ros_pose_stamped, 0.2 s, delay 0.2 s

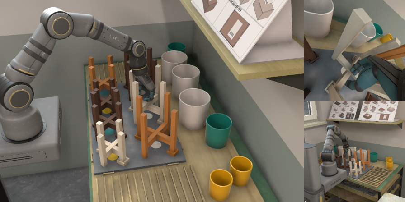R 511 159 122, -27 27 -92, 64 -66 -38, 24, tips 12 21 104, 20 58 105, 6 57 105. Base. Camera 326 -963 929, 16 79 -59, 98 -20 -1
pose: {position: {x: 0.5111, y: 0.1586, z: 0.1217}, orientation: {x: -0.909, y: -0.369, z: 0.075, w: 0.181}}
gripper: {position: 0.0236}
thumb: {thumb_x: 0.0124, thumb_y: 0.0213, thumb_z: 0.1041}
index: {index_x: 0.0199, index_y: 0.0577, index_z: 0.1052}
middle: {middle_x: 0.0056, middle_y: 0.0573, middle_z: 0.1051}
base: {forward: 0.0000, left: 0.0000, turn_left: 0.000}

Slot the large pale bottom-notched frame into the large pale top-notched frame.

pose: {position: {x: 0.5124, y: 0.1581, z: 0.1117}, orientation: {x: -0.908, y: -0.370, z: 0.073, w: 0.184}}
gripper: {position: 0.0238}
thumb: {thumb_x: 0.0126, thumb_y: 0.0208, thumb_z: 0.1041}
index: {index_x: 0.0199, index_y: 0.0578, index_z: 0.1051}
middle: {middle_x: 0.0056, middle_y: 0.0572, middle_z: 0.1050}
base: {forward: -0.0001, left: -0.0001, turn_left: 0.000}
